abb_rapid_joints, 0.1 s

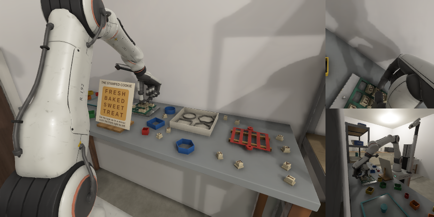R joints -23 26 86 -35 50 24, 701 233 848, -12 -4 -99, 99 -5 -12, 1, tips 25 50 155, 26 81 157, 9 64 90, -14 60 80, -31 60 72. Torso joints 355. Base. Camera -25 -268 1189, 81 44 -39, 47 -88 -2
MoveAbsJ [-22.9,26.1,86.5,-34.7,49.9,24.1], vmax, fine, tool0;
g_MoveTo 1.2;
Set_thumb [24.9,49.9,154.6];
Set_index [25.7,80.9,157.1];
Set_middle [9.5,63.9,89.6];
Set_ring [-14.1,60.4,79.6];
Set_little [-31.2,59.5,72.2];
Set_torso [355.0];
Set_base [0.0,0.0,0.0];

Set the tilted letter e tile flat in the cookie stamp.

MoveAbsJ [-23.6,23.8,91.0,-38.2,44.2,31.1], vmax, fine, tool0;
g_MoveTo 0.0;
Set_thumb [25.6,58.4,150.8];
Set_index [27.0,73.7,153.4];
Set_middle [9.5,64.4,88.9];
Set_ring [-14.1,61.7,78.9];
Set_little [-30.7,59.5,72.0];
Set_base [0.1,-0.1,0.0];
